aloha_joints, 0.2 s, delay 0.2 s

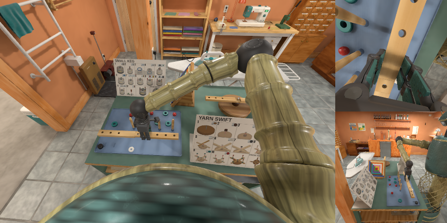R joints 100 9 65 118 88 65 17, 494 150 905, 0 -1 -100, -100 0 0, 36. Torso joints 721. Base. Head 3 50. Camera 128 4 1564, 64 4 -77, 6 -100 0
[1.746, 0.164, 1.131, 2.058, 1.534, 1.135, 0.289, 0.32, 0.721, 0.000, 0.000, 0.000, 0.057, 0.875]

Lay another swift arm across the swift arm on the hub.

[1.865, 0.224, 1.237, 2.104, 1.694, 1.206, 0.237, 0.00, 0.721, 0.000, 0.000, 0.000, 0.058, 0.875]
